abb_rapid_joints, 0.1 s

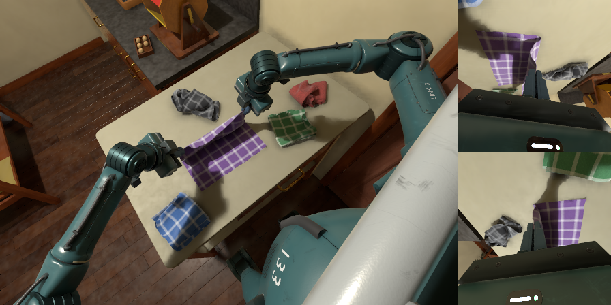R joints 88 43 -88 106 77 -80 -29, 503 -153 942, 27 8 -96, -96 -3 -28, 2. L joints 74 46 -74 107 80 -65 -33, 501 97 940, 28 -46 -85, 95 3 30, 2. Torso joints 366. Base. Camera 153 85 1505, 41 -17 -90, -56 -83 -9
T_ROB_R: MoveAbsJ [88.1,43.2,-87.6,105.7,77.0,-80.0,-29.3], vmax, fine, tool0;
T_ROB_R: g_MoveTo 1.8;
T_ROB_L: MoveAbsJ [73.7,45.6,-73.9,107.0,79.9,-65.0,-33.2], vmax, fine, tool0;
T_ROB_L: g_MoveTo 1.8;
Set_torso [365.9];
Set_base [0.0,0.0,0.0];

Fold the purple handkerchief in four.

T_ROB_R: MoveAbsJ [86.8,45.2,-88.5,110.6,72.2,-78.0,-25.8], vmax, fine, tool0;
T_ROB_R: g_MoveTo 0.0;
T_ROB_L: MoveAbsJ [72.2,47.2,-75.1,111.9,73.7,-63.0,-29.1], vmax, fine, tool0;
T_ROB_L: g_MoveTo 5.1;
Set_base [0.1,-0.1,0.0];
